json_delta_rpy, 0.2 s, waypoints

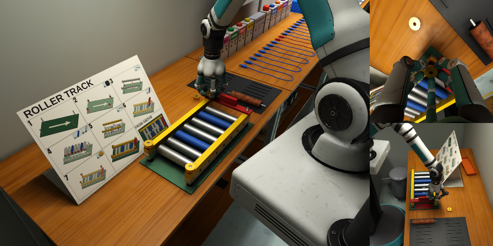R 584 -159 90, 0 0 -100, -100 2 0, 32, tips 0 -24 146, 23 -6 146, 14 19 146, -13 19 146, -23 -8 146. Base. Camera -41 501 662, 60 -50 -63, -65 -76 -1

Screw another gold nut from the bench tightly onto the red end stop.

{"arm": {"position": {"x": -0.5, "y": 0.1, "z": 0.1}, "rotation": {"roll": 0.0, "pitch": 0.1, "yaw": 9.0}, "grip": 0.22, "thumb": {"thumb_x": 0.0, "thumb_y": -1.8, "thumb_z": -0.2}, "index": {"index_x": 1.8, "index_y": -0.3, "index_z": -0.2}, "middle": {"middle_x": 1.2, "middle_y": 0.5, "middle_z": 0.6}, "ring": {"ring_x": -1.1, "ring_y": 1.1, "ring_z": 0.1}, "little": {"little_x": -1.8, "little_y": -0.4, "little_z": -0.1}}, "base": {"forward": 0.1, "left": 0.0, "turn_left": 0.0}}
